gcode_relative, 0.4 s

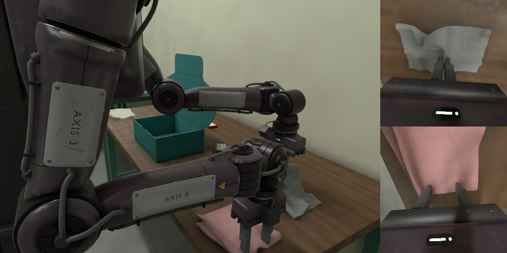R 342 -169 16, 0 0 -100, 99 15 0, 50. L 533 -2 69, 0 0 -100, -16 99 0, 4. Base. Camera 51 -548 446, 32 89 -33, 94 -34 0

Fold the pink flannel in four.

T1 G91 G1 X0.0 Y-0.9 Z0.8 A0.1 B0.0 C0.0 S42.8
T2 G91 G1 X-0.9 Y0.2 Z5.8 A0.0 B0.0 C0.0 S5.6
